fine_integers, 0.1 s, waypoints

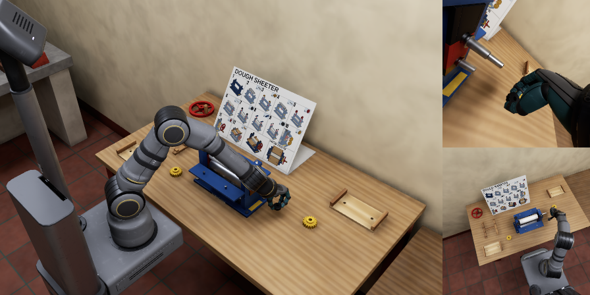R 479 -230 896, 0 0 -100, 97 -25 0, 19, tips 13 22 104, 17 53 105, 4 54 105. Base. Camera -374 -855 2015, 54 56 -64, 70 -71 -3
47920,-22983,89634,24857,19188,-60,1938,1308,2160,10422,1735,5280,10501,364,5437,10533,0,0,0

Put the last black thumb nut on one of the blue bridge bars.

51139,-17624,100720,24877,19255,72,554,1402,3464,10122,1692,4657,10312,394,4901,10350,5,5,0
